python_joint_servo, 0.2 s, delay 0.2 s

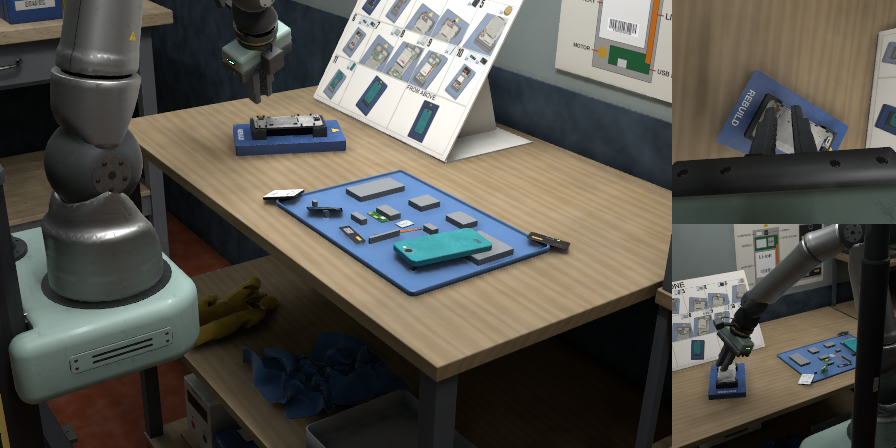R joints -4 8 28 125 25 23 -93, 422 281 91, 25 42 -88, 93 16 34, 15. Torso joints 382. Camera -277 -1045 531, 49 76 -42, 84 -54 0
arm.servo_j([-0.066, 0.148, 0.490, 2.187, 0.428, 0.409, -1.629])
arm.gripper.move(0.015)
torso.move(0.382)

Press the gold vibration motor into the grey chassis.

arm.servo_j([0.216, 0.264, 0.620, 2.260, 1.254, 0.528, -2.181])
